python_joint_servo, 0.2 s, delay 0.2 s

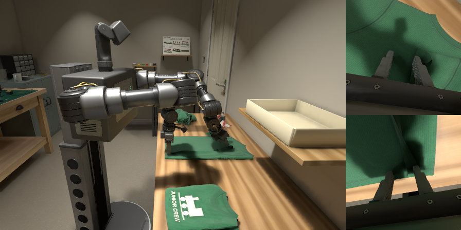R joints 97 -17 -109 106 -67 1 20, 334 82 24, -1 1 -100, 20 -98 -2, 40. L joints 95 9 -122 82 -76 -24 28, 647 220 29, 45 39 -80, 66 -75 0, 40. Torso joints 680. Base. Camera 485 -828 566, -13 93 -34, 99 15 2
right.servo_j([1.690, -0.295, -1.904, 1.852, -1.170, 0.009, 0.354])
right.gripper.move(0.040)
left.servo_j([1.660, 0.156, -2.133, 1.438, -1.321, -0.415, 0.489])
left.gripper.move(0.040)
torso.move(0.680)
base.move(0.000, 0.000, 0.000)

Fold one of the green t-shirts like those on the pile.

right.servo_j([1.668, -0.281, -1.884, 1.850, -1.125, -0.032, 0.332])
left.servo_j([1.697, 0.195, -2.184, 1.546, -1.303, -0.416, 0.551])
